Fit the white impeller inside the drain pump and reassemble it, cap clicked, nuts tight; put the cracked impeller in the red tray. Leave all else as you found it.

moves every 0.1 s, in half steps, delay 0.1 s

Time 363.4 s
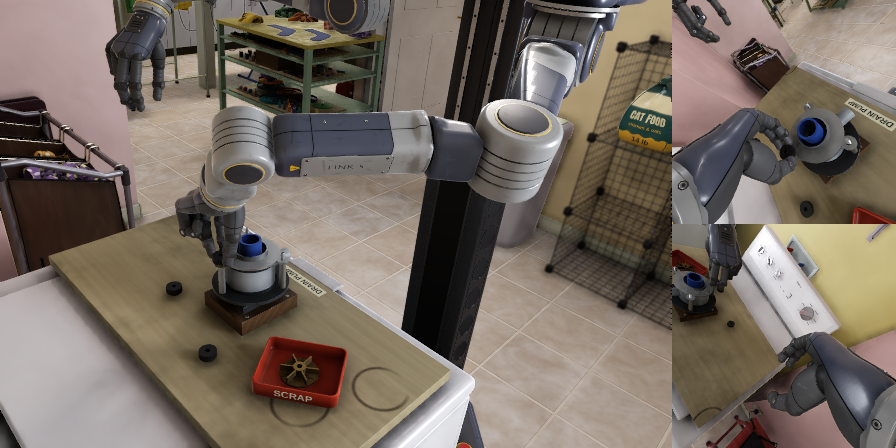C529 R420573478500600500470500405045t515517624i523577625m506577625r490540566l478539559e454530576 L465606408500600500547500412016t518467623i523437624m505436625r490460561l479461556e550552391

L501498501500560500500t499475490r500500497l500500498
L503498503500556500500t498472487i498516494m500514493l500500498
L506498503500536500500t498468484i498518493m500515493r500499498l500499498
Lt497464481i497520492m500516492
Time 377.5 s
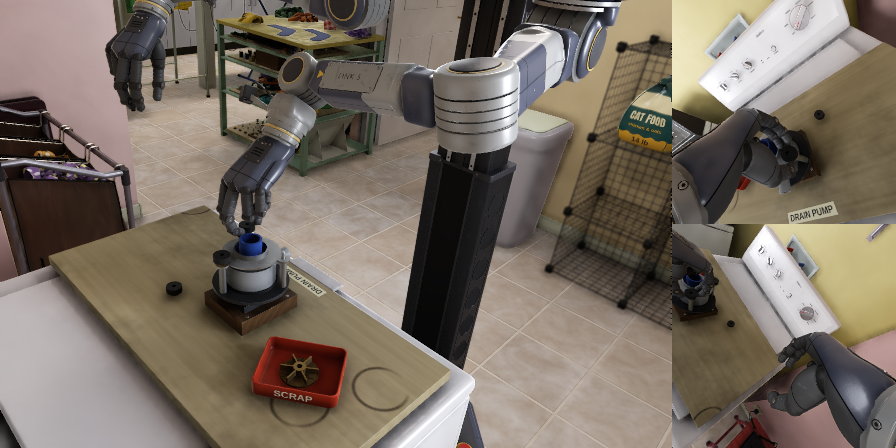C529 R420573478500600500470500405045t515517624i523577625m506577625r490540566l478539559e454529576 L470605430500600500553500585028t515474624i523432625m506432625r490460566l479461559e539542396

hold
hold
L504500501500500500500
hold
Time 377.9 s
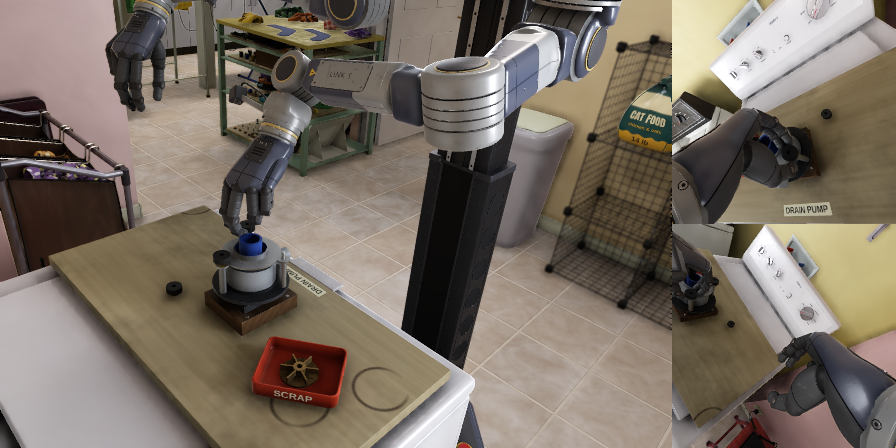C529 R420573478500600500470500404045t515517624i523577625m506577625r490540566l478539559e454529576 L471605430500600500550500586028t515474624i523432625m506432625r490460566l479461559e538542397

Lt500495500i500504500m500505500
L501498499500502500500
L503498497500518500500t500496500i500504500m500505500
L504498499500558500500t500501500i500504500m500504500e544486464
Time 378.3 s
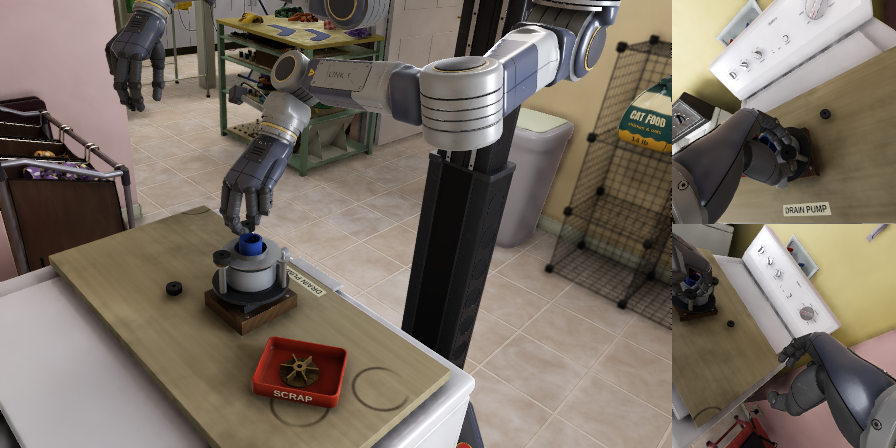C529 R420573478500600500470500405045t515517624i523577625m506577625r490540566l478539559e454529576 L471605430501600500555500583021t515472625i523436625m506436625r490460566l479461559e539542396

L504500499501592501500i500504500m501500500e570476449
L506500500501606501500t500494499i500500499m500501499
L506500503500604500500t500489497i500501499m500503498r500500498l500499498e575474459
L504500504500588500500t500489497i499504498m499505498r500500497l501500497e548458474
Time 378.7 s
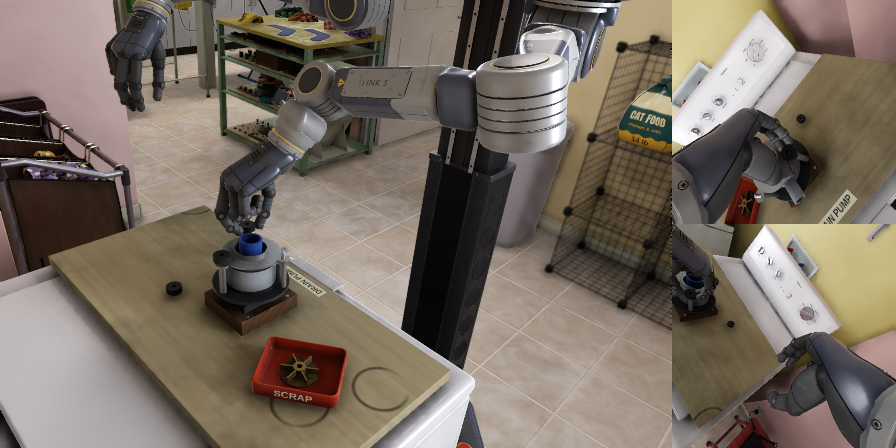C529 R420573478500600500470500404045t515517624i523577625m506577625r490540566l478539559e454529576 L471605430501600499597499524019t516470624i524435625m506437625r490460565l479461559e555536386

L503498503501572501500t500492498i499507498l501500497
L503498503503566500500m500505498r500500497l501500498
Re499500499 L501498501503562500500r500500497l500500498e513492496
L503498500501560501500i499506499l500500498
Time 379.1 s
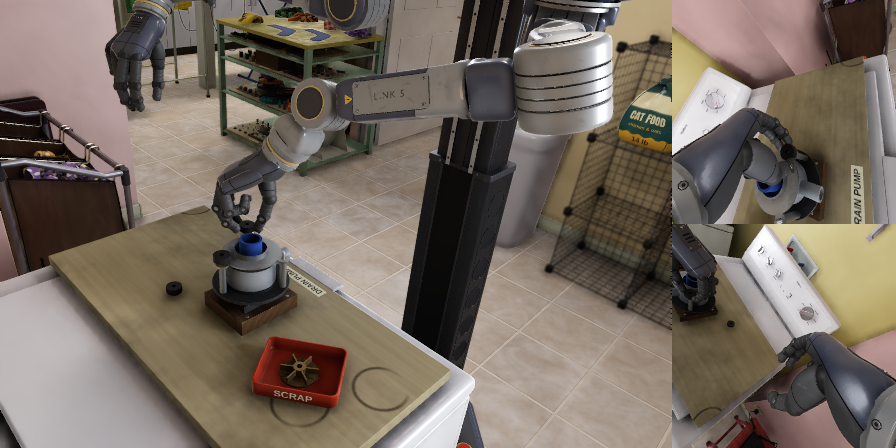C529 R420573478500600500470500405045t515517624i523577625m506577625r490540566l478539559e454529576 L471605430501600500596499473018t515470624i524436625m506438625r490460561l479461555e560531384

L504498501500560503500i499505499r500500497l500500498e504536499
L504498501500562500500t500493498i499504499m500503499l500499498
L504498501500570500500t500495499r500499498l500499498e484558510
L504498501501578501500
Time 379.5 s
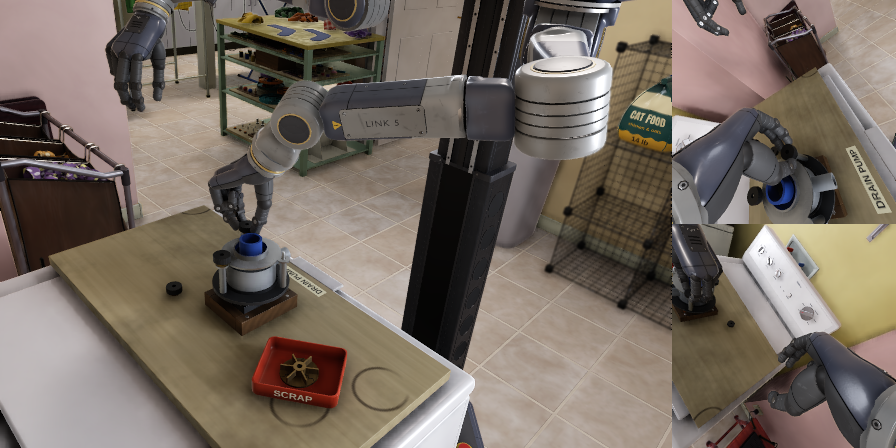C529 R420573478500600500470500405045t515517624i523577625m506577625r490540566l478539559e454529576 L470605430500600500573500432019t515470624i523436625m506437625r491459558l479460553e559540384

L504498501501586501500r499499499l500499499e451536527
L504498501499598501500t500494498i500504499r499499499
L504498501499608501500t500493498r499499499e404504557
L506498500500610500500r500499499
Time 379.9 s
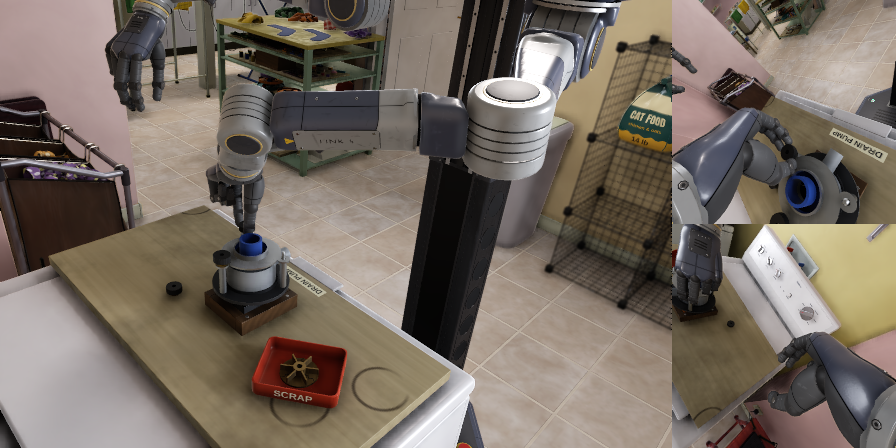C529 R420573478500600500470500405045t515517624i523577625m506577625r490540566l478539559e454529576 L470605430499600500509500400019t515470624i524436625m506438625r490458557l478459552e544546393

L504498499500610500500r500499499
L504498499497610500500t500492498i499505499m500504499e400478601
L506496500497588500500t500491498l500499499
L507496499500544500500
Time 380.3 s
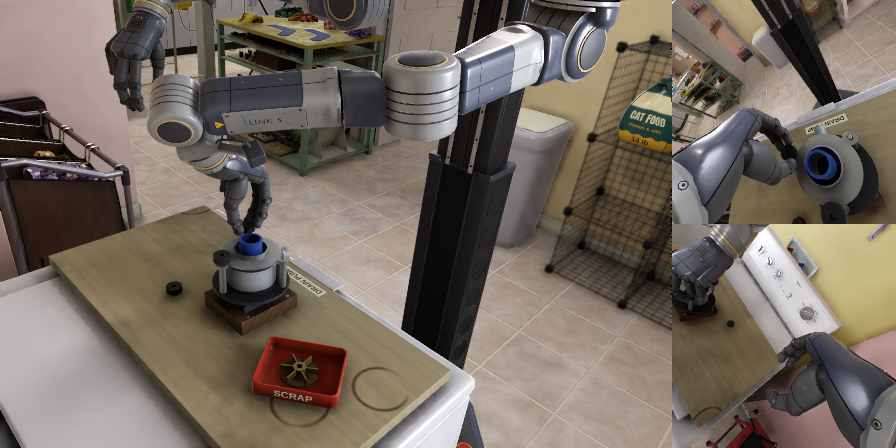C529 R420573478500600500470500405045t515517624i523577625m506577625r490540566l478539559e454529576 L470605430500600501437500422018t515470624i524436625m506438625r490457556l478458551e525542411

hold
L506498497
hold
hold
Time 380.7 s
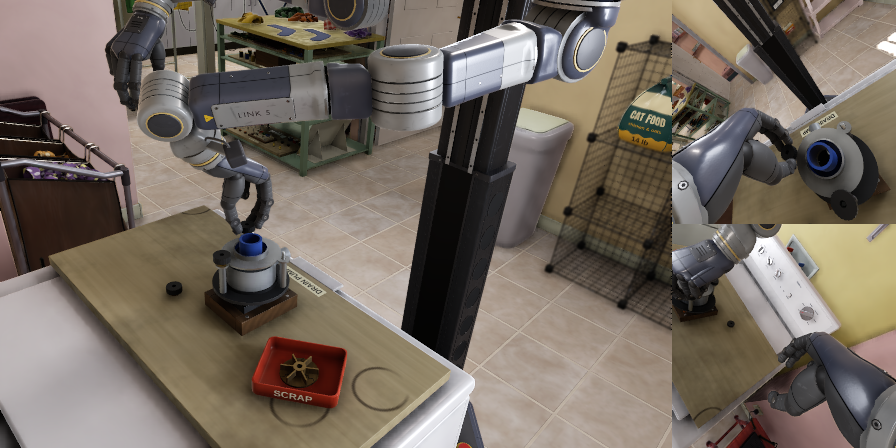C529 R420573478500600500470500405045t515517624i523577625m506577625r490540566l478539559e454529576 L470605430500600501433501426018t515470624i523436625m506438625r490457556l478458551e524542413

L504498499497498500500t501495499i500503499m500502499
L504498499497488500500t500499500i500501500m500501500
L506498497500452500500t500501500i500499500m500499500
L506496497501412501500t500503500i500497500m500498500e570512418
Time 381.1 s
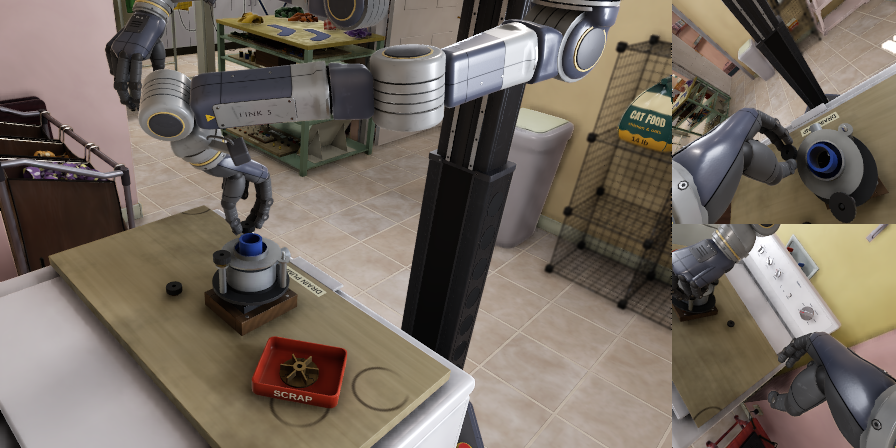C529 R420573479500600500470500405045t515517624i523577625m506577625r490540566l478539559e454529576 L470605430500600500446500416020t515472625i524436625m506437626r490457556l478458551e527543408

L506496497500394500500t500504500i500496500m500496500
L506496500500390500500t500503500e600510419
L504494501501390501500t500501500i500499500
L503494503501392501500e595492444
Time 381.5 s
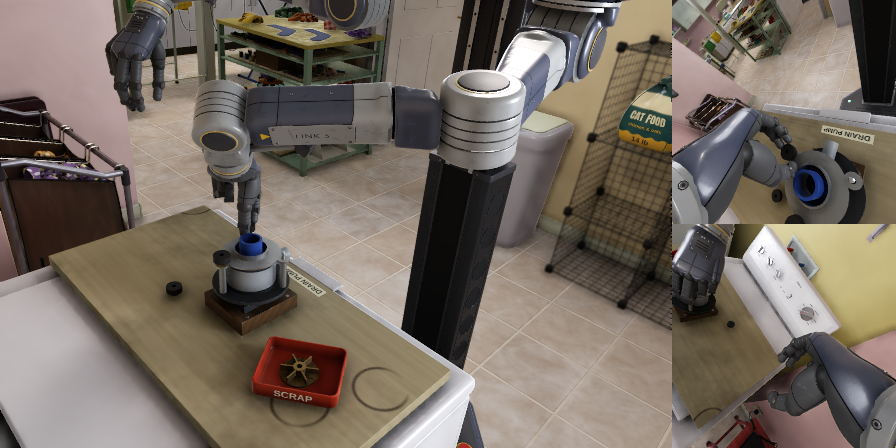C529 R420573478500600500470500404045t515517624i523577625m506577625r490540566l478539559e454529576 L471604429500600499524499403028t514475624i524432625m506433626r490457556l478458551e548545390

L501494504501402501500e571470460
L503496503500412503500m500499500r500501502l500502503e547444473
L503500500499422501500r500502506l501503505
L503500500501436501500r500500505l500501503e506430497
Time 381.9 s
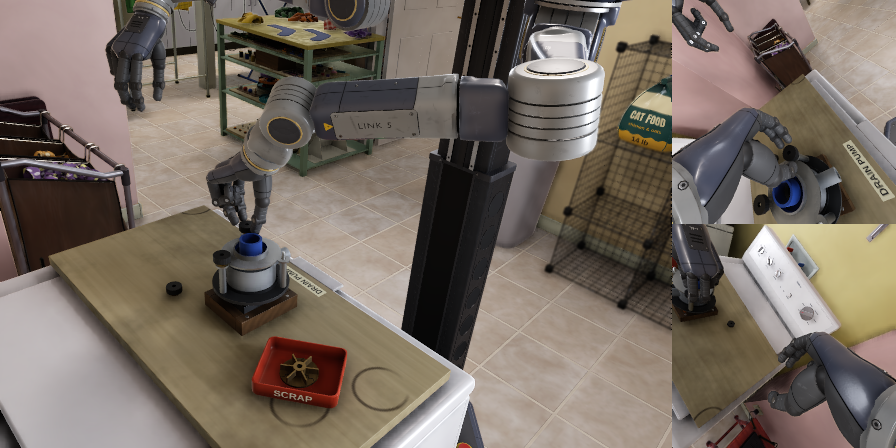C529 R420573478500600500470500405045t515517624i523577625m506577625r490540566l478539559e454530576 L470604430500600499580499440028t514475624i524432625m506432626r490459559l478460554e560534384

L503498500501444501500r500501503l501501505
L504498501501448499500r500500502e487440510
L504500504501448499500r500500502l501501504e486474509
L504502504500444500500r500500502e490522501
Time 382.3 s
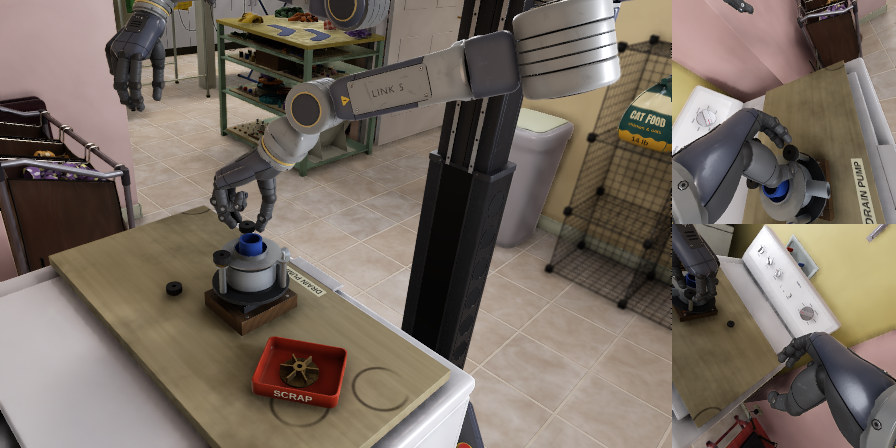C529 R420573478500600500470500405045t515517624i523577625m506577625r490540566l478539559e454529576 L471604430501600499597499477028t514475624i524432625m506432626r490459563l479461559e557522386

L503500500500438500500r500500502l500500501e496558496
L501500499500436503500e490568499
L501500499500426503500r500500502
L501500499500408500500r500501501
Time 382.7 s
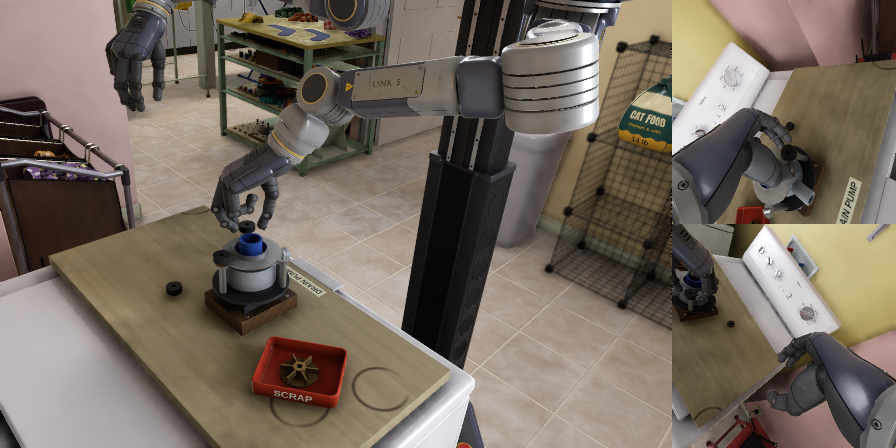C529 R420573478500600500470500405045t515517624i523577625m506577625r490540566l478539559e454529576 L471604430500600500596500527028t514475624i524432625m506432626r490459565l479461560e554534386

L500502500499398499500e421530546
L500502500497392500500e411520558
L501502501497416500500
L503500503499460499500
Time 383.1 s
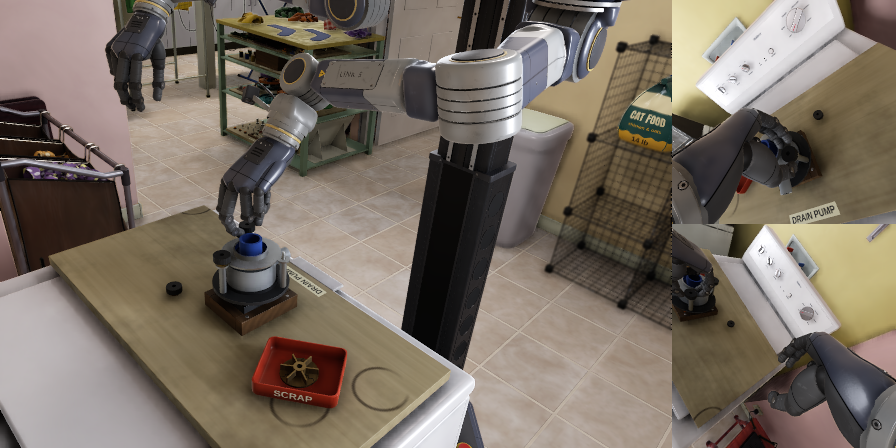C529 R420573478500600500470500405045t515517624i523577625m506577625r490540566l478539559e454530576 L470605430500600500554500584028t514475624i524432625m506432626r490460566l479461560e539540396

L506500500
hold
L506500497500500500500
L503498500t501494500i500505500m500506500
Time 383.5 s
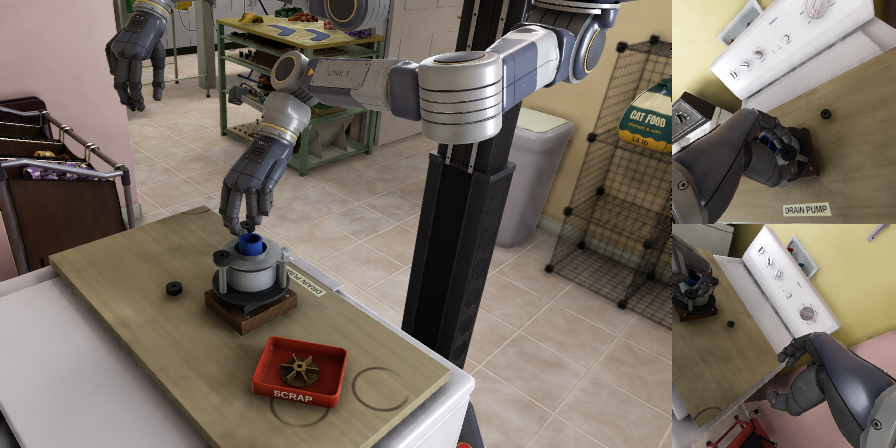C529 R420573478500600500470500405045t515517624i523577625m506577625r490540566l478539559e454530576 L471605430500600499550500586028t514475624i524432625m506432626r490460566l479461560e537540397

L501498501500504500500
L501498501500530500500t500495500i500505500m500506500
L501500499501570501500t500498499i500501499m500501499e555484459
L503500500501598501500t501493498i499502499m500502498r500500499l500500499
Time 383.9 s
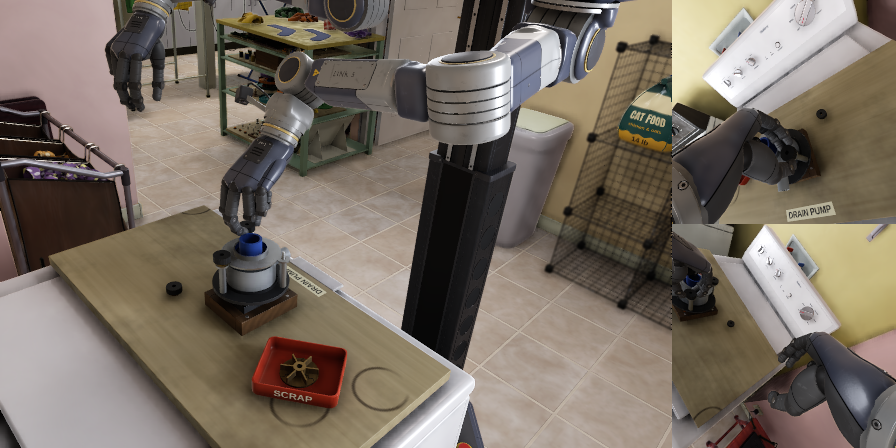C529 R420573478500600500470500405045t515517624i523577625m506577625r490540566l478539559e454529576 L470605430501600500571500570020t515472625i524437625m506437626r490460566l479461560e543538393

L506500500501608501500t501489497i499503499m500503498r500500497l501500497e580474450
L504500501500600500500e565466463
Re499500499 L503498500500580500500i500505499m500504499r500500497l501499497e541460481
L501498501501566501500t499492498m500505498r500500497
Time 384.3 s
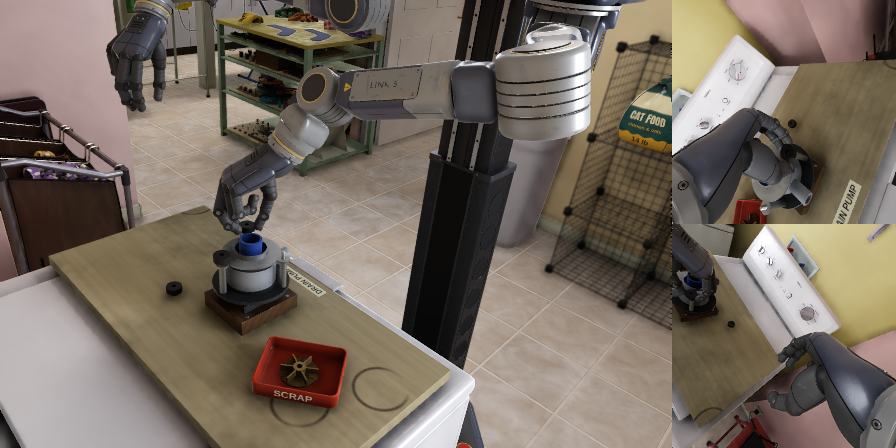C529 R420573478500600500470500405045t515517624i523577625m506577625r490540566l478539559e454530576 L471605430501600499600499505018t516469624i524436625m506437625r490460563l479461556e557531385

L501498501501562501500r500500497l500500498
L503498500500560500500r500500497l500500498
L503498500500558500500
L503498500501558501500m500504499r500499497l500499498
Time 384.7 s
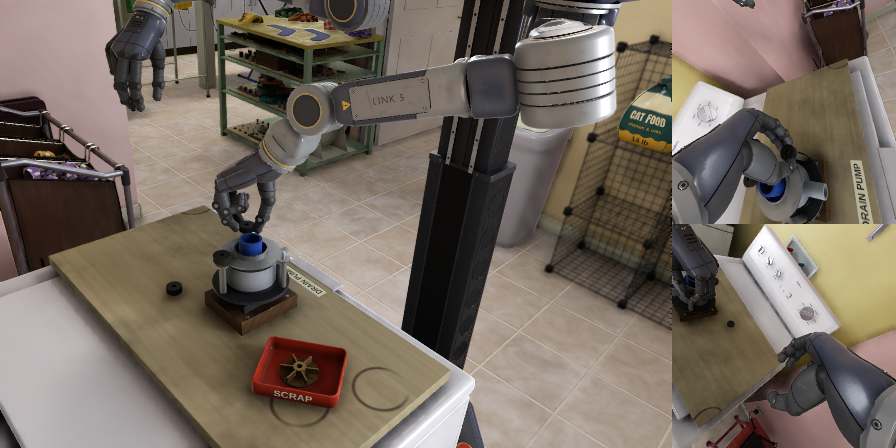C529 R420573478500600500470500405045t515517624i523577625m506577625r490540566l478539559e454530576 L470605430500600499592499461018t515470624i524437625m506437625r490460559l479460554e560532384

L503498500501560501500e503576503
L503498500500570500500
L504498501500578500500r500499499l500499499
L504498501500588500500
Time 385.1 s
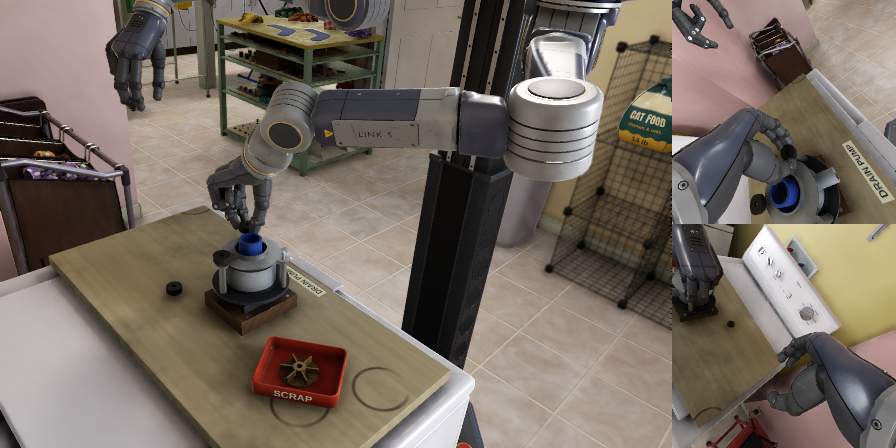C529 R420573478500600500470500405045t515517624i523577625m506577625r490540566l478539559e454529576 L470605430500600500561500421018t515470624i524437625m507437625r490459557l478459552e558546386

L503500500499600501500e421512543
L503500503499608501500r499499499l500499499
L504498501499610501500e396486571
L504498501500610500500
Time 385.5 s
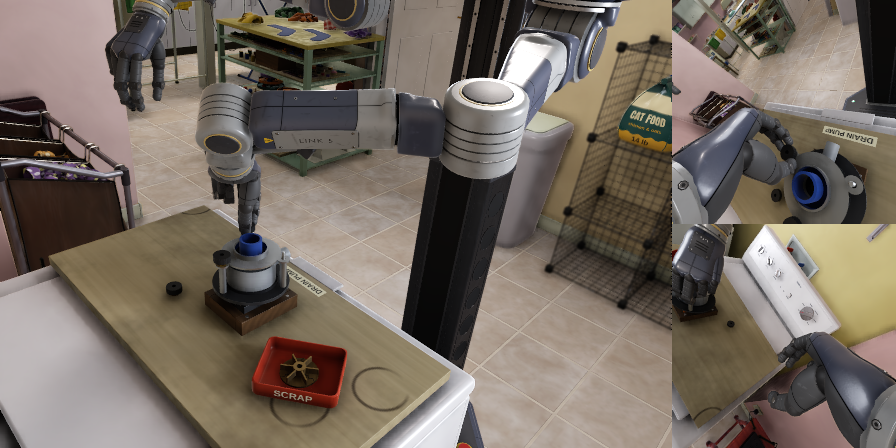C529 R420573478500600500470500405045t515517624i523577625m506577625r490540566l478539559e454529576 L470605430499600500486500401018t515470624i524437625m507437625r490458556l478458551e539546398

L503498500500610500500
L504498501499584499500e428478587
L504496501497540500500
hold
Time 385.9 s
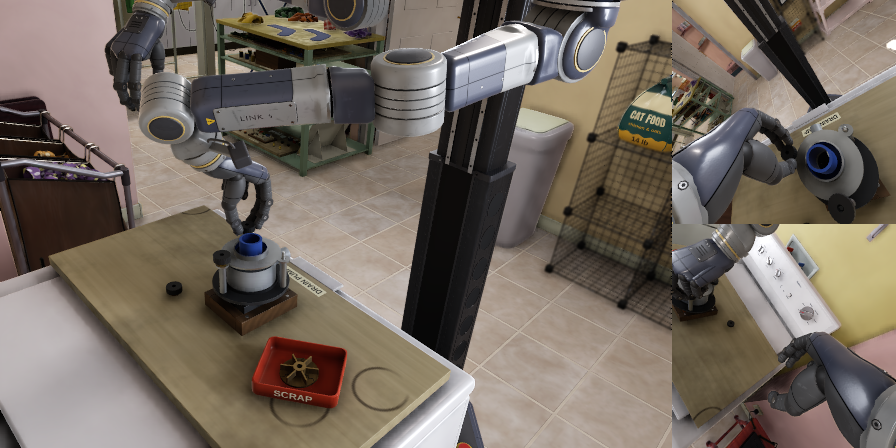C529 R420573478500600500470500405045t515517624i523577625m506577625r490540566l478539559e454529576 L470605430500600502434501425018t516471624i524437625m507438625r490458556l478458551e524543413

hold
hold
Lt500495499i499502500m500501500
L506498500497490500500t501500500i500499500m500501500
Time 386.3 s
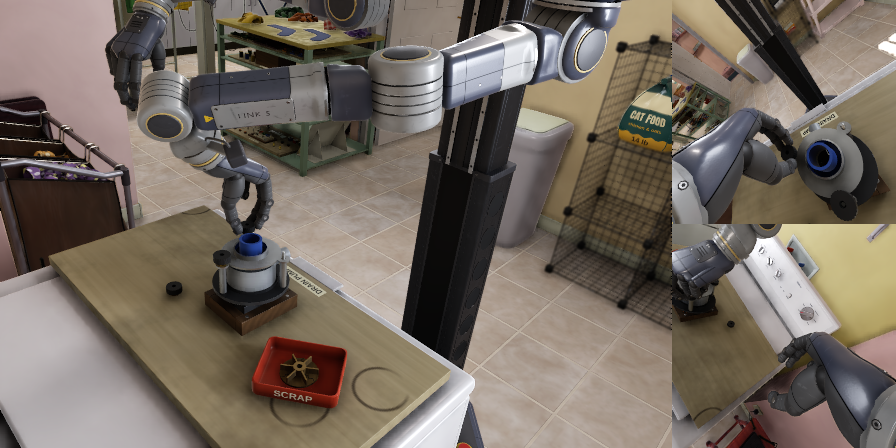C529 R420573478500600500470500405045t515517624i523577625m506577625r490540566l478539559e454529576 L470605430500600501433501425018t516471624i524437625m507438625r490458556l478458551e524543413

L504498499499452501500t500502500i500499500m500499500
L504498499499412501500t500503500i500497500m500497500e572516419
L506496497500394500500t500503500i500496500m500496500
L506494497501390501500e600514419
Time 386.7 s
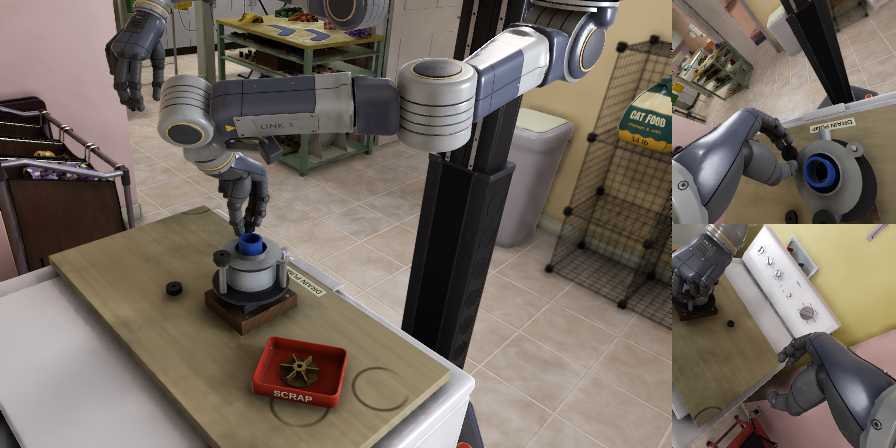C529 R420573478500600500470500405045t515517624i523577625m506577625r490540566l478539559e454529576 L470605430500600500483500401025t516474625i524434625m507435626r490458556l478458551e538546398

L503494500501390501500t500501500m500497500r500500503l501502502
L503496503500392500500r500501504l500501502e592498447
L503496503500402500500l501502505e573478460
L504498501501414501500r500501506l500501503e552452470
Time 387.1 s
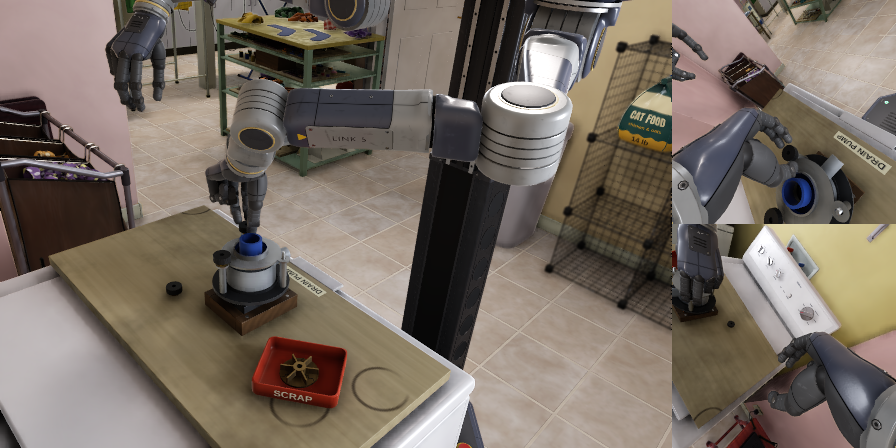C529 R420573478500600500470500405045t515517624i523577625m506577625r490540566l478539559e454529576 L470604430500600499559499419028t516475625i524432625m507432626r490459560l478460554e557544386

L503500500500422503500
L503500500500432500500t499500500r500501505l500500502
L503498500500440500500r500500502
L504500501500442500500r500500501e490456504
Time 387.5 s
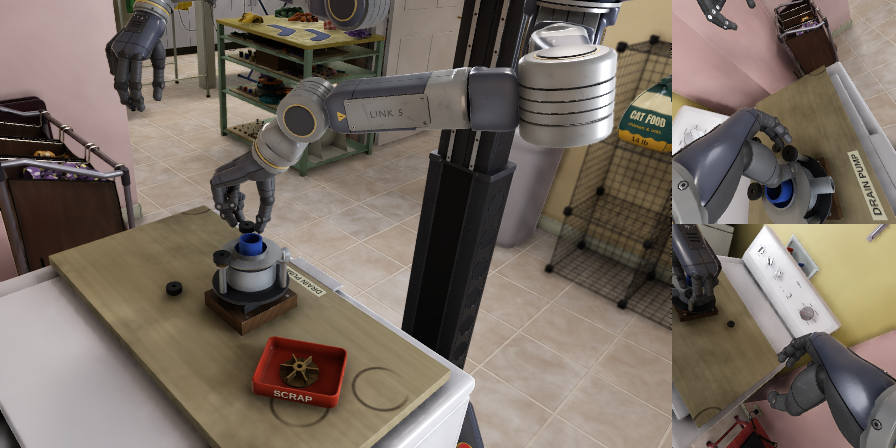C529 R420573478500600500470500405045t515517624i523577625m506577625r490540566l478539559e454529576 L471604430500600499592499460028t515475625i524432625m507432626r490460565l478460557e560530384

L504500504503440500500l501500502e492502503
Re497504497 L503500503501434501500e497554500
L501500499499430501500e484564507
L501500496500422500500l500501501
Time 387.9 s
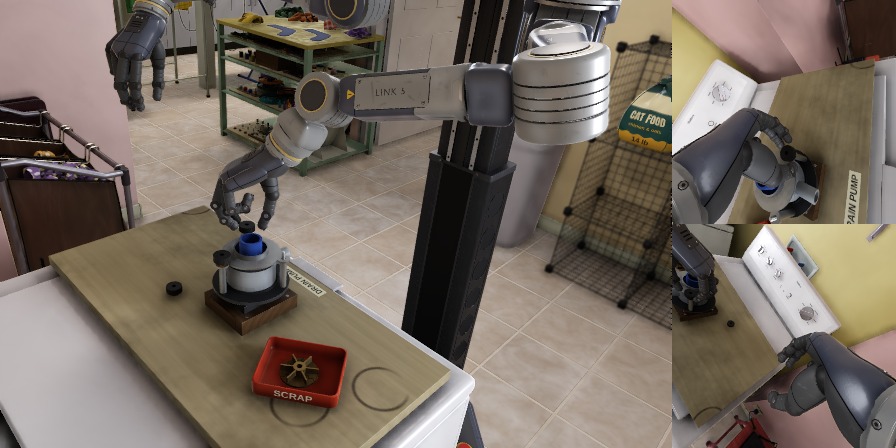C529 R420573478500600500470500405045t515517624i523577625m506577625r490540566l478539559e454530576 L471604431500600500600500507028t515475625i524432625m507432626r490460566l479460559e558537385

L500500497500408500500
L500502500499398501500e421528546
L500502500497392500500
L503502500499408499500e425520555
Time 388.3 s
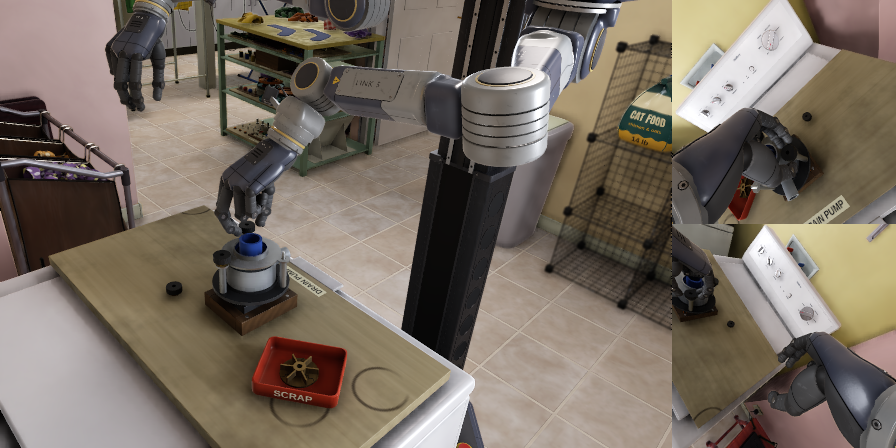C529 R420573478500600500470500405045t515517624i523577625m506577625r490540566l478539559e454530576 L470605430499600500568500573028t515475625i524432625m507432626r490460566l478461559e544544393

L506502500499450499500
hold
hold
hold
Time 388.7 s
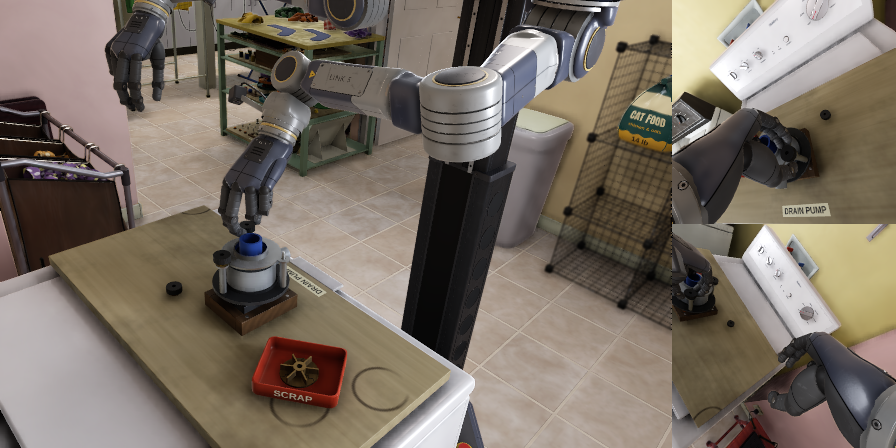C529 R420573478500600500470500405045t515517624i523577625m506577625r490540566l478539559e454530576 L471605430500600499551501586028t515475625i524432625m507432626r490460566l478461559e539545397

hold
hold
L500500503
hold
